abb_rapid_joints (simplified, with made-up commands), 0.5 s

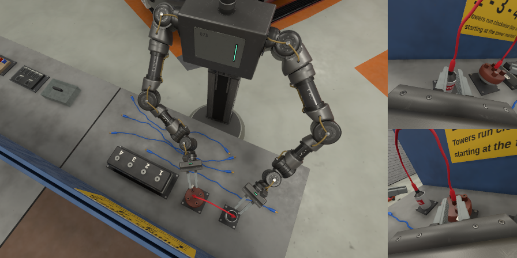R joints 51 6 -104 68 37 -32 63, 656 74 134, 87 46 -21, 47 -88 0, 20. L joints 53 48 -99 77 25 -2 74, 682 312 138, 85 -44 -28, -46 -89 0, 20. Torso joints 858. Base. Camera 799 177 1191, -37 -18 -91, -36 93 -4
T_ROB_R: MoveAbsJ [50.7,6.1,-104.0,68.1,36.8,-32.3,62.7], v10, fine, tool0;
T_ROB_R: g_MoveTo 20.1;
T_ROB_L: MoveAbsJ [53.3,48.4,-99.1,77.4,25.4,-2.1,74.5], v10, fine, tool0;
T_ROB_L: g_MoveTo 20.1;
Set_torso [858.2];
Set_base [0.0,0.0,0.0];

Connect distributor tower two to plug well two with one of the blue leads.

T_ROB_R: MoveAbsJ [63.6,24.8,-96.9,95.9,-12.3,-36.0,82.4], v300, fine, tool0;
T_ROB_R: g_MoveTo 56.1;
T_ROB_L: MoveAbsJ [74.7,56.8,-108.7,83.9,-11.2,10.0,74.1], v200, fine, tool0;
T_ROB_L: g_MoveTo 56.1;
Set_torso [859.2];
Set_base [0.1,0.0,0.0];
